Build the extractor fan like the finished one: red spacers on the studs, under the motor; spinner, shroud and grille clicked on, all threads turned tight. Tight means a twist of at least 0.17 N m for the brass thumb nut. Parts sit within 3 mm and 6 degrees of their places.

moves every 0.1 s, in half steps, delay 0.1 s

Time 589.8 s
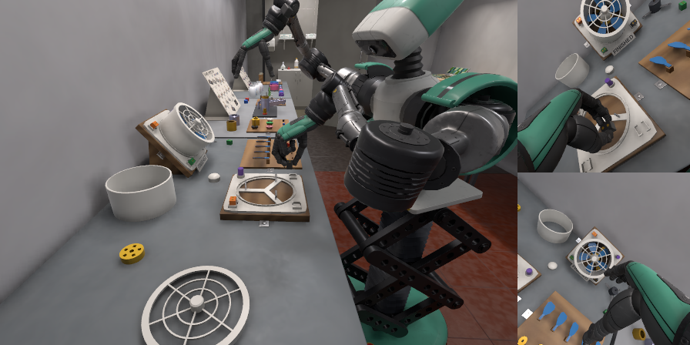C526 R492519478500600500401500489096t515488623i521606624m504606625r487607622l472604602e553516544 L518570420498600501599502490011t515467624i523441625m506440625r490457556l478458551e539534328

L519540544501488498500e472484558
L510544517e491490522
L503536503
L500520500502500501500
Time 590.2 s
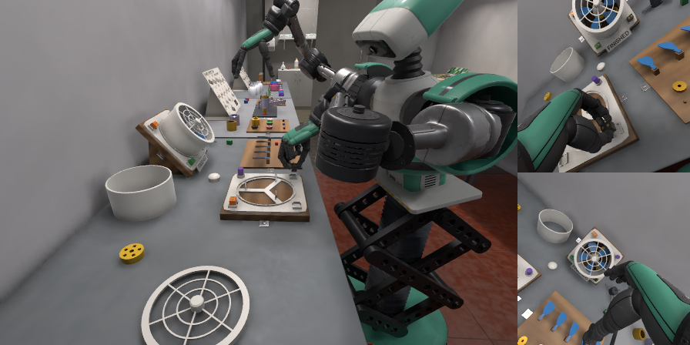C526 R492519478500600500401500489096t515488623i521606624m504606625r487607622l472604602e553516544 L521578428498600501600502497011t515467624i523441625m506440625r490457556l478458551e531531342

hold
hold
hold
L500504500502502501500
L498508499504504502500
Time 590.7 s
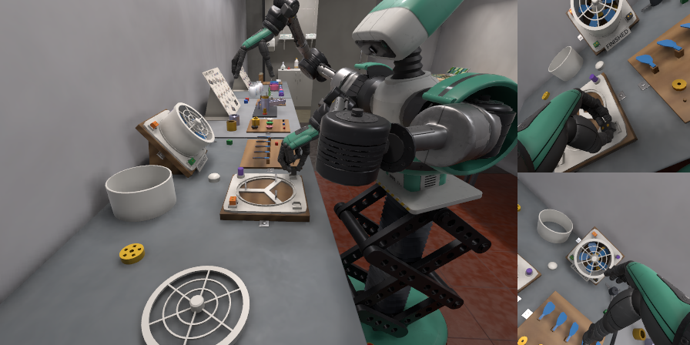C526 R492519478500600500401500489096t515488623i521606624m504606625r487607622l472604602e553516544 L521579428498600502600502497011t515467624i523441625m506440625r490457556l478458551e531533342

L500508500
hold
hold
hold
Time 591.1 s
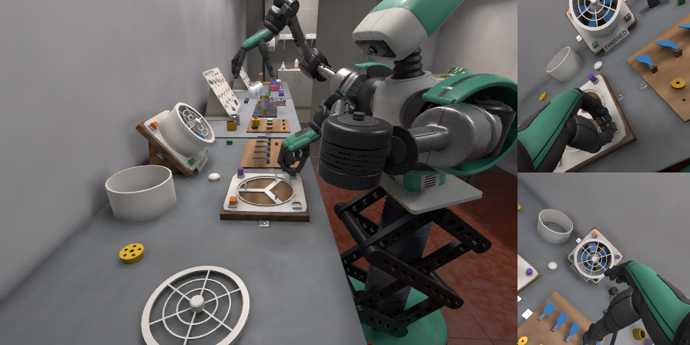C526 R492519478500600500401500489096t515488623i521606624m504606625r487607622l472604602e553516544 L521581428497600504600503496011t515467624i523441625m506440625r490457556l478458551e531534341

L499500502498498499500
hold
L499502502
hold
L500500500
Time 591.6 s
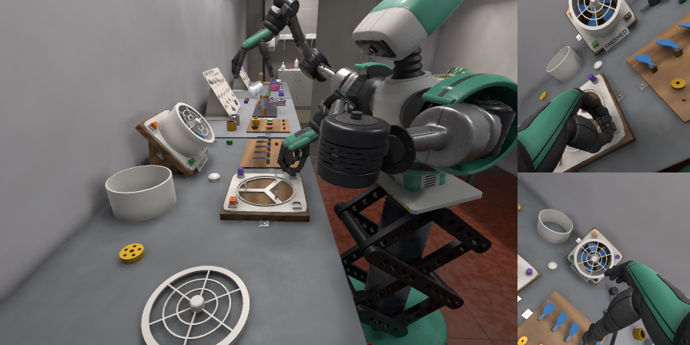C526 R492519478500600500401500489096t515488623i521606624m504606625r487607622l472604602e553516544 L521581428498600503600502497011t515467624i523441625m506440625r490457556l478458551e531534342

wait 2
L500500500498500499500
L500500500496500500500
L500500500496500500500
hold
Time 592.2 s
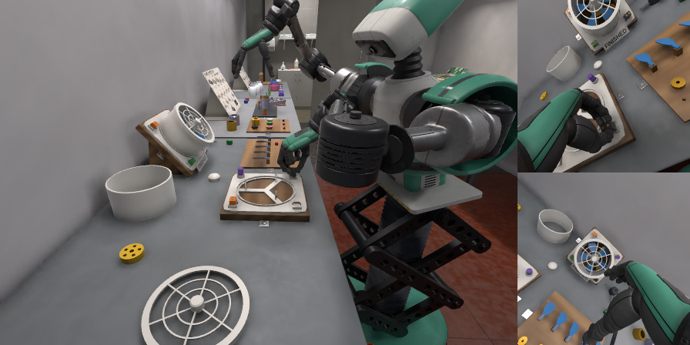C526 R492519478500600500401500489096t515488623i521606624m504606625r487607622l472604602e553516544 L521581428498600501600502497011t515467624i523441625m506440625r490457556l478458551e531533343

hold
L501502498502500501500
L499506497504502502500
hold
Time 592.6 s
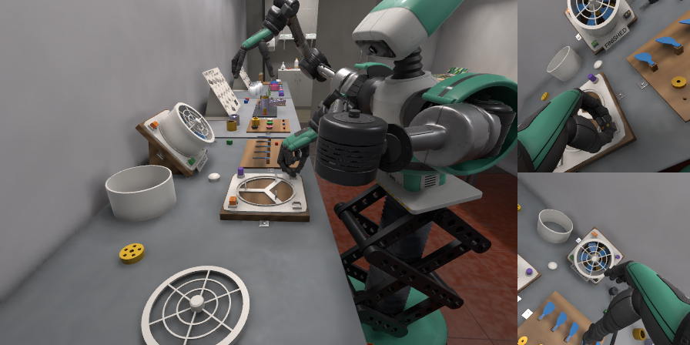C526 R492519478500600500401500489096t515488623i521606624m504606625r487607622l472604602e553516544 L521581428498600501600503497011t515467624i523441625m506440625r490457556l478458551e530533343

hold
Lt500486496i499507498
hold
Lm500506498
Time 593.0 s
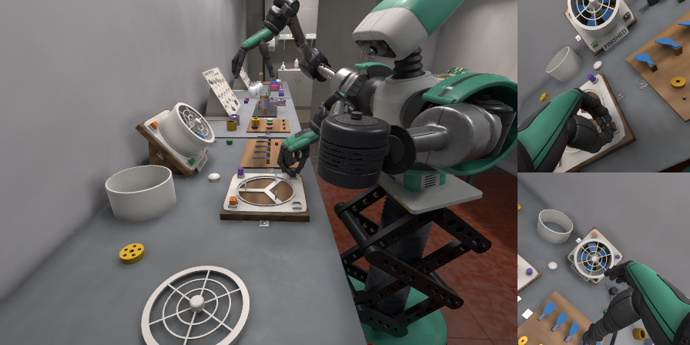C526 R492519478500600500401500489096t515488623i521606624m504606625r487607622l472604602e553516544 L521581428497600502600503496011t515467624i523440625m506440625r490457556l478458551e531534342

L500504500
L499504502t500487496i499506498m500505498
L500504500506502500500t500488496
L502504496512504503500t500489497
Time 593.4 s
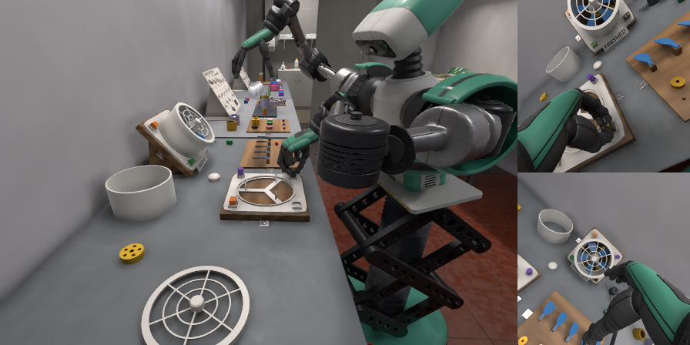C526 R492519478500600500401500489096t515488623i521606624m504606625r487607622l472604602e553516544 L521582428497600502600503496011t515467624i523440626m506440625r490457556l478458551e531534342

Li500505498m500504499
hold
Li499506498
hold
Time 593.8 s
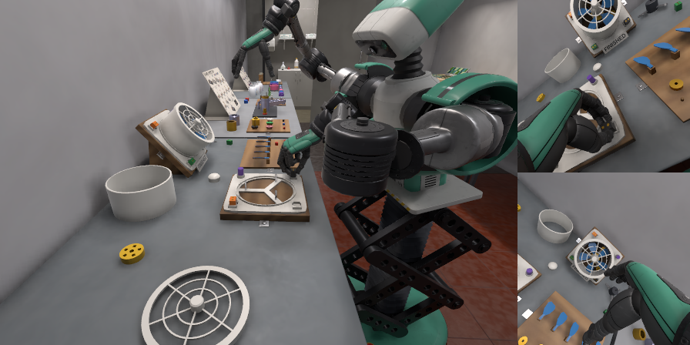C526 R492519478500600500401500489096t515488623i521606624m504606625r487607622l472604602e553516544 L521581428496600507600505494011t515467624i524440625m506440625r490457556l478458551e532535339

hold
L499504502
L499504502502500501500
L500504500507500503500
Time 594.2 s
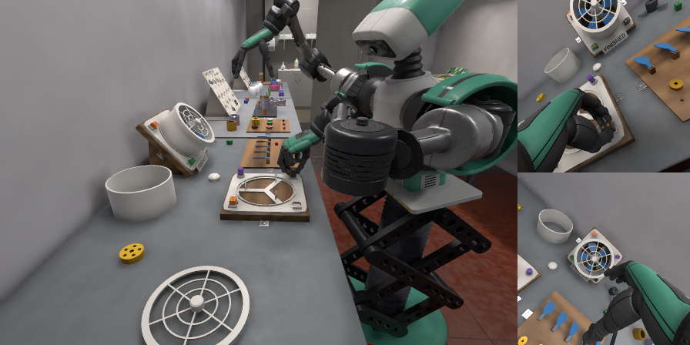C526 R492519478500600500401500489096t515488623i521606624m504606625r487607622l472604602e553516544 L521582428496600507600505494011t515467624i524440626m506440625r490457556l478458551e532535339

L502502496511500505500
L502500496509500504500
Lt500490497i500505498
Lt500491497
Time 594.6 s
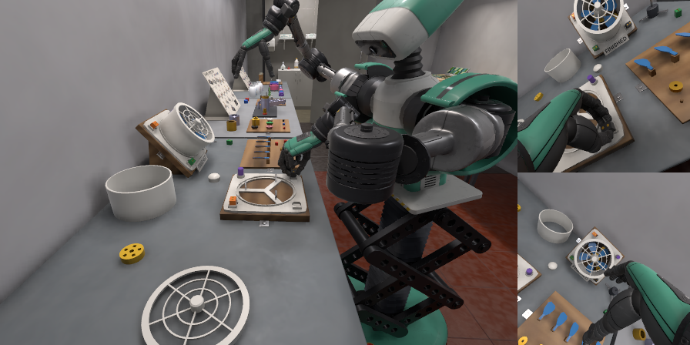C526 R492519478500600500401500489096t515488623i521606624m504606625r487607622l472604602e553516543 L521582428494599513600507495012t514467624i523441625m506440625r490457556l478458551e534537336

Li499504498
L500500500500498500500i499504499
L498504499495496496500t501487496i499505498m500506497
L497508501492496492500t501484495i499508498m500507497
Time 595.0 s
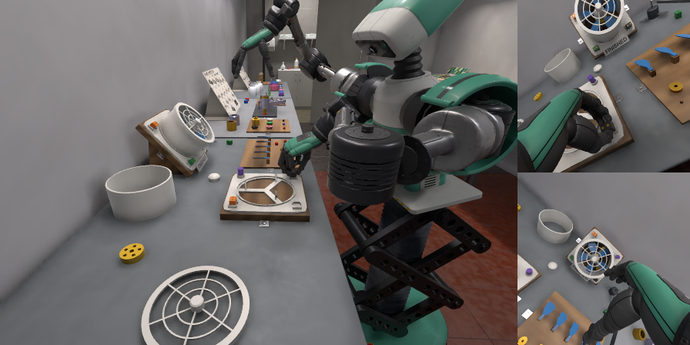C526 R492519478500600500401500489096t515488623i521606624m504606625r487607622l472604602e553516544 L521582428493599513600507495012t514467624i524440625m506440625r490457556l478458551e534537336

L497506501493496495500
L499504502497498497500t502483495m499508497
L500502500t502484495
Lt502486496i499506498m499507497
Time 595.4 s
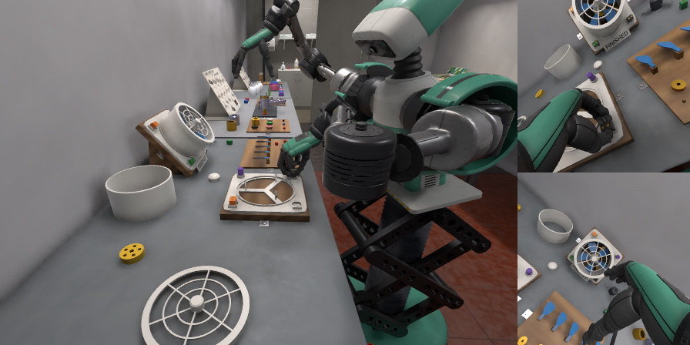C526 R492519478500600500401500489096t515488623i521606624m504606625r487607622l472604602e553516544 L521583428497600509600504498011t514467624i524441625m506440625r490457556l478458551e532537339

Lt501490497i499505498m500505498
Lt500497499i500502499m500502499
Lt500501500i500499500m500499500
Lt500501500i500499500m500499500
Lt500501500i500498500m500498500
Lt500502500i500497500m500497500
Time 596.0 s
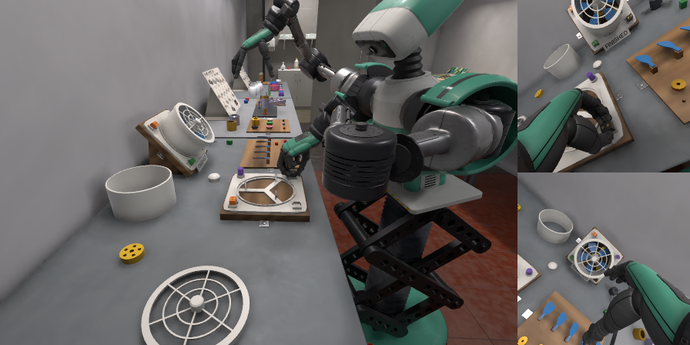C526 R492519478500600500401500489096t515488623i521606624m504606625r487607622l472604602e553516544 L521583428497600509600503497015t514469624i524439625m506439625r490457556l478458551e532537338

Lt500505500i500494500m500495500r500501501l500501501
Lt501504500r500500503l500500503
Lt501502500m500498500r500501504l500501504
Lr500503505l501502506
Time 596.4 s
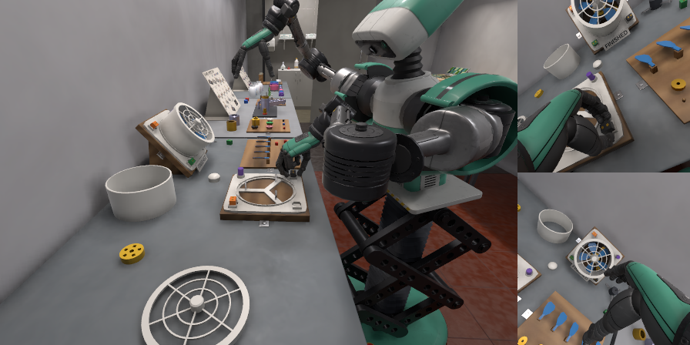C526 R492519478500600500401500489096t515488623i521606624m504606625r487607622l472604602e553516544 L521583428497600509600503497024t514473624i524434625m506434625r490457558l478458553e532537338

Lr500502506
Lr500500503l500500502
Lr500500502l500500502
Lr500500502
Ll501501502
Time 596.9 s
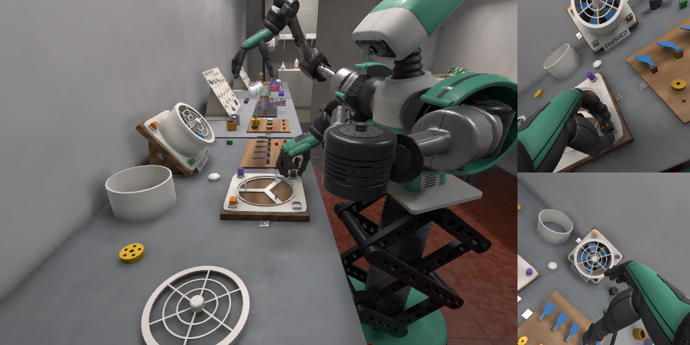C526 R492519478500600500401500489096t515488623i521606624m504606625r487607622l472604602e553516544 L521583428497600509600503497024t515473624i524433625m506434625r490459564l478460559e532537338

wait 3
R502502496498498499500
R505504493494496498500
R509506489492494494500
R511510483489494491500
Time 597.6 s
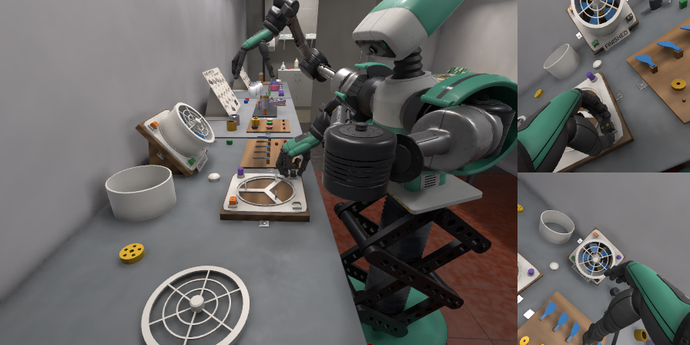C526 R492520478501600499401501488096t515488623i521606624m504606625r487607622l472604602e553516544 L521583428497600509600503497024t515473624i524433625m506434625r490459566l479461560e532537338

R514512477485492489500
R518514473481488488500
R523514471477486486500
R529512466474486485500
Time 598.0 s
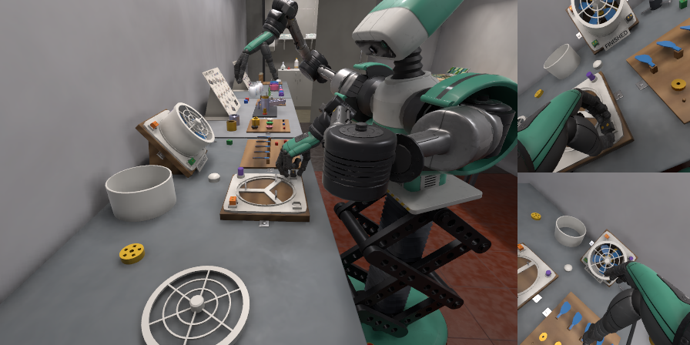C526 R496522473508599489402506482096t515488623i521606624m504606625r487607622l472604602e554518545 L521583428497600509600503497024t515473624i524433625m506434625r490459566l479461560e532537338

R533508462469486481500
R536504459463486478500
R539500458460486477500
R543492457457486474500
